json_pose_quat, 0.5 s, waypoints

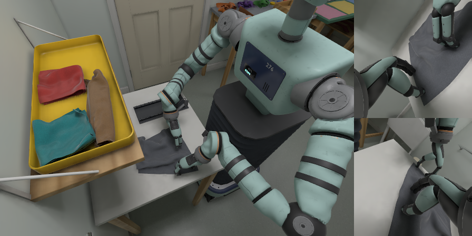R 404 -21 13, -2 0 -100, 18 98 0, 45, tips 12 11 104, 18 68 105, 4 68 105. L 427 121 13, 1 5 -100, -99 11 0, 45, tips 13 -10 104, 17 -68 105, 3 -68 106. Base. Camera 583 335 709, -26 -53 -80, -91 41 3
{"right": {"position": [0.404, -0.021, 0.013], "rotation": [0.008, -0.091, -0.996, -0.001], "gripper": 0.045, "thumb": [0.012, 0.011, 0.104], "index": [0.018, 0.068, 0.105], "middle": [0.004, 0.068, 0.105]}, "left": {"position": [0.427, 0.121, 0.013], "rotation": [0.018, -0.667, 0.745, 0.016], "gripper": 0.045, "thumb": [0.013, -0.010, 0.104], "index": [0.017, -0.068, 0.105], "middle": [0.003, -0.068, 0.106]}, "base": [0.000, 0.000, 0.000]}

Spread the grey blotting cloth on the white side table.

{"right": {"position": [0.404, -0.021, 0.011], "rotation": [0.009, -0.092, -0.996, 0.002], "thumb": [0.013, 0.011, 0.104]}, "left": {"position": [0.425, 0.122, 0.011], "rotation": [0.018, -0.675, 0.738, 0.016], "thumb": [0.013, -0.010, 0.105], "index": [0.018, -0.067, 0.105]}}
